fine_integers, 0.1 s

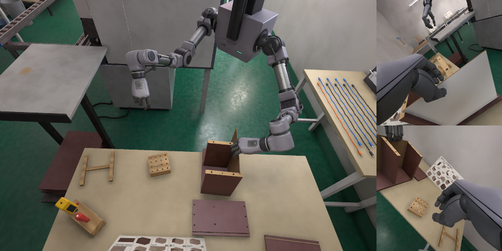R 708 -58 1147, 2 3 -100, 54 84 3, 16, tips 15 31 124, 22 63 125, 5 62 125, -11 40 66, -27 37 60. L 531 412 1044, 7 -22 -97, -53 82 -22, 19, tips 15 -30 124, 22 -64 126, 5 -64 125, -12 -65 122, -32 -65 109. Base. Camera 1064 545 1855, -46 -40 -79, -69 72 3
70811,-5825,114656,8893,30006,496,1615,1508,3137,12412,2185,6257,12505,500,6247,12497,-1131,4014,6579,-2696,3724,5981,53130,41200,104389,-8669,29879,-3579,1945,1497,-2960,12430,2197,-6406,12561,500,-6404,12519,-1233,-6454,12171,-3184,-6503,10926,0,0,0

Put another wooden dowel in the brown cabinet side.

70819,-5825,114643,8893,30006,498,1615,1512,3103,12409,2142,6278,12509,500,6194,12483,-1149,4012,6588,-2723,3718,5990,53130,41200,105289,-8671,29880,-3577,1936,1540,-2899,12485,2171,-6400,12561,500,-6447,12476,-1186,-6414,12184,-3237,-6506,10928,3,1,1
